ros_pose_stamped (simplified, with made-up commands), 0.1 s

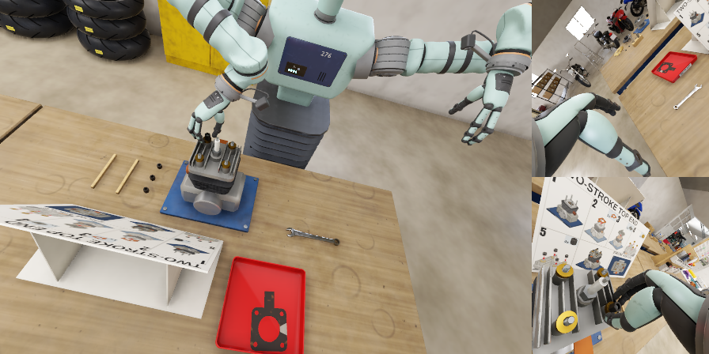R 453 -231 225, 0 0 -100, 63 -78 0, 22, tips 13 22 105, 20 57 106, 6 57 105. L 391 329 397, 0 0 -100, -100 0 0, 81, tips 13 10 103, 18 -89 104, 3 -90 105. Base. Camera 871 -115 665, -60 8 -79, -14 97 20
right_pose: {position: {x: 0.4533, y: -0.2311, z: 0.2254}, orientation: {x: 0.943, y: 0.334, z: 0.001, w: 0.001}}
right_gripper: {position: 0.0223}
right_thumb: {thumb_x: 0.0129, thumb_y: 0.0220, thumb_z: 0.1045}
right_index: {index_x: 0.0196, index_y: 0.0570, index_z: 0.1058}
right_middle: {middle_x: 0.0055, middle_y: 0.0567, middle_z: 0.1055}
left_pose: {position: {x: 0.3913, y: 0.3292, z: 0.3967}, orientation: {x: 0.707, y: -0.707, z: -0.001, w: 0.001}}
left_gripper: {position: 0.0806}
left_thumb: {thumb_x: 0.0127, thumb_y: 0.0103, thumb_z: 0.1033}
left_index: {index_x: 0.0178, index_y: -0.0890, index_z: 0.1043}
left_middle: {middle_x: 0.0034, middle_y: -0.0895, middle_z: 0.1052}
base: {forward: 0.0000, left: 0.0000, turn_left: 0.000}

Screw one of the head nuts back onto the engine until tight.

right_pose: {position: {x: 0.4534, y: -0.2319, z: 0.2261}, orientation: {x: 0.969, y: 0.246, z: -0.003, w: -0.002}}
right_gripper: {position: 0.0174}
right_thumb: {thumb_x: 0.0129, thumb_y: 0.0250, thumb_z: 0.1045}
right_index: {index_x: 0.0196, index_y: 0.0520, index_z: 0.1058}
right_middle: {middle_x: 0.0055, middle_y: 0.0532, middle_z: 0.1055}
left_pose: {position: {x: 0.3913, y: 0.3292, z: 0.3967}, orientation: {x: 0.707, y: -0.707, z: -0.001, w: 0.000}}
